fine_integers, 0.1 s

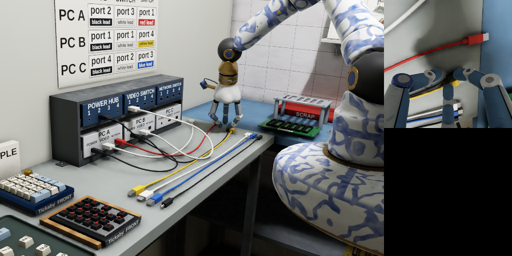R 514 -244 32, 9 -22 -97, -54 -83 14, 21, tips 0 -20 146, 16 9 145, -15 9 145. Base. Camera -35 862 383, 50 -82 -29, -84 -54 6
51384,-24433,3183,28255,-8130,2196,2110,0,-1978,14563,1624,908,14510,-1476,895,14497,0,0,0

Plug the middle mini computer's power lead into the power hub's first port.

53622,-24534,3022,30111,-7512,271,2762,0,-2177,14666,1888,1071,14654,-1952,1079,14655,-5,-4,-1
